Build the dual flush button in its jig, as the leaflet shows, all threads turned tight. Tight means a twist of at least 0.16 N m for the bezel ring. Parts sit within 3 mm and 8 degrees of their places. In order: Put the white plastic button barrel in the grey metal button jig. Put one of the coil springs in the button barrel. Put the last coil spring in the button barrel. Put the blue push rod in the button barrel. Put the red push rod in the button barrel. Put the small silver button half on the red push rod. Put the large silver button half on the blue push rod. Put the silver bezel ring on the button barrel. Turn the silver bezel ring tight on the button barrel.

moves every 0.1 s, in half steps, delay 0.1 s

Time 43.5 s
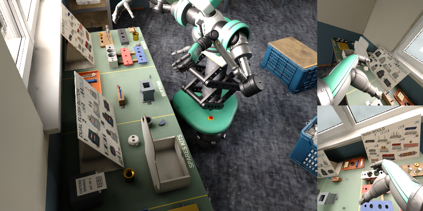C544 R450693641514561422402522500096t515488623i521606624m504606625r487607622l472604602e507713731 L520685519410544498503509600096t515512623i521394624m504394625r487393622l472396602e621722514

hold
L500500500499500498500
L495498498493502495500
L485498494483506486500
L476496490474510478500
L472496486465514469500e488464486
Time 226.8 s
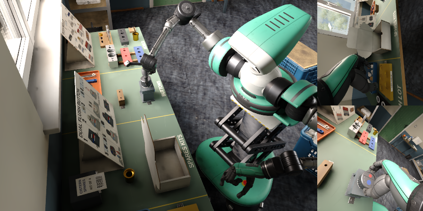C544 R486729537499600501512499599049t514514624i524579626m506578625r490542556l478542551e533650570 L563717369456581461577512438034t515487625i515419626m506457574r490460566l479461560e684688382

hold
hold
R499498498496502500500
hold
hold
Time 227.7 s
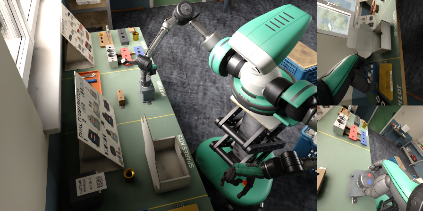C544 R486729537499600502521498598049t516515624i524580626m506578626r490542556l478542551e532650568 L564717369456581461577512438034t515487625i515419626m506457574r490460566l479461560e684689382

Rt501513498i499492499m500492498
R499498498495500498500t500504500i500498500m500498500
R499498498495498498500t500499500i500501500m500501500
R499498498495496498500i500501500m500501500
R499500498497482499500t500498500i500501500m500501500
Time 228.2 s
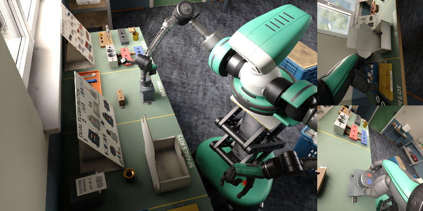C544 R486729536500600501519500598053t515513625i524583625m506581626r490542556l478542551e533650569 L564717369456581461577512438034t515487625i515419626m506457574r490460566l479461560e684689382

R500500500499444498500t500497500i500501500m500501500
R499500503499406498500t500493500i500505500m500505500r500499502l500499501
R500498504499386498500i500505500m500506500r500499504l501498503
R502498503500382500500t500497500l501497504e565524587
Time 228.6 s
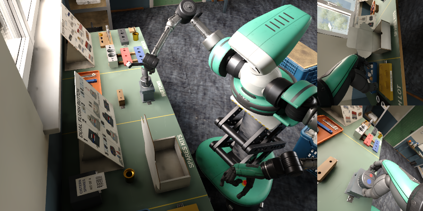C544 R485729536500600500475500597061t515509625i524586626m506585626r490542557l478541552e536650574 L563718369456581461577512438034t515487625i515419626m506457574r490460566l479461560e684689382

R501498502500384500500i500499500m500501500r500499506l501499505e577518580
R500498500500384500500e593500567
R501498502500382500500r500499505l500499503
R502498503501386502500r500500502l500500502e598482536
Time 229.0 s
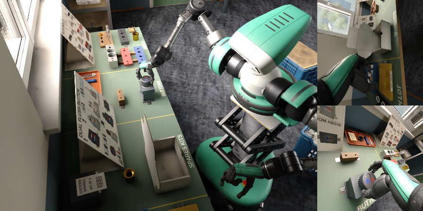C544 R485729536501600499412501547064t515507625i524587626m506587626r490540563l479539557e551654590 L563718369456581461577512438034t515487625i515419626m506457574r490460566l479461560e684689382

R500498504501396502500r500500502l500500502
R500500504500408500500
R498500505500414500500
R496498505500418500500e518542529
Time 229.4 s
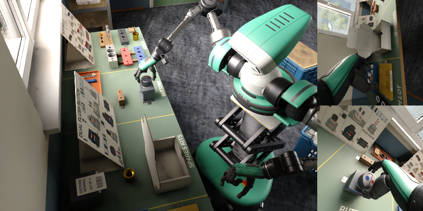C544 R486729536501600500405501470064t515507625i524586626m506587626r490540566l478539559e569652597 L564718369456581461577512438034t515487625i515419626m506457574r490460566l479461560e684689382

R496498505500420500500
R499500503500414500500e488598539
R501502502500406500500
R502502499500398500500
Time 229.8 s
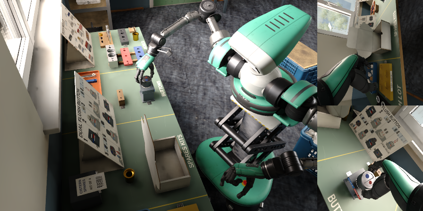C544 R486729536501600500432501427064t515507625i524586626m506587626r490540566l478539559e568664603 L564718369456581461577512438034t515487625i515419626m506457574r490460566l479461560e684689382

R499500498500390500500
R501500497500384500500
R501500497500380500500
R500500500500380500500
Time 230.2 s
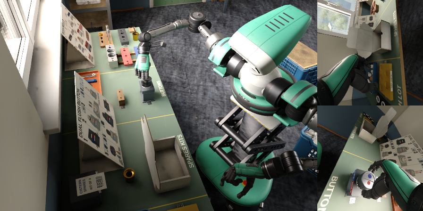C544 R486729536500600500513500401064t515507625i524586626m506587626r490540566l478539559e551682601 L564717369456581461577512438034t515487625i515419626m506457574r490460566l479461560e684689382

R500500500502382499500
R501502502503396501500
R501502502503438501500
R501500502502476499500
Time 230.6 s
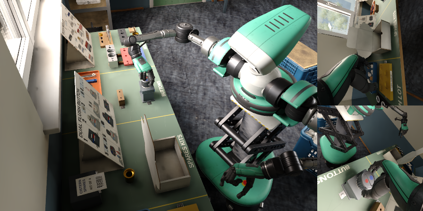C544 R486729536500600499573500431064t515507625i524586626m506587626r490540566l478539559e536691591 L563718369456581461577512438034t515487625i515419626m506457574r490460566l479461560e684689382

hold
hold
hold
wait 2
R500500500501504502500m500499500
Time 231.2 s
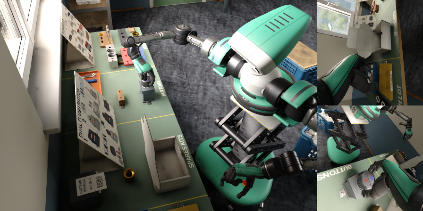C544 R486729536500600500574500433064t515507625i524586626m506587626r490540566l478539559e535691590 L563718369456581461577512438034t515487625i515419626m506457574r490460566l479461560e684689382

R500500500501506502500t500504500i500496500m500495500
R501498502500510500500
R501498502500516500500t500504500i500495500m500495500
R500498500500532500500t500504500i500495500m500495500
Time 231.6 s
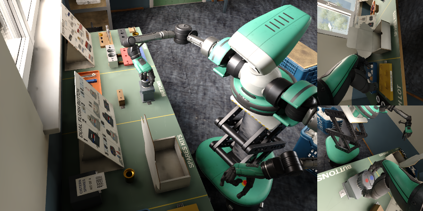C544 R486729536500600500571500430058t515510625i524583626m506583626r490540566l478539559e536691591 L564718369456581461577512438034t515487625i515419626m506457574r490460566l479461560e684689382

R500500500500550500500t500504500i500495500m500494500
R499498503500576500500t500499500i500500499m500494500
R499498503501598502500t500503500i500498500m500498499
R499498503499610503500t501510499i499495499m500496498r500500498l500500499
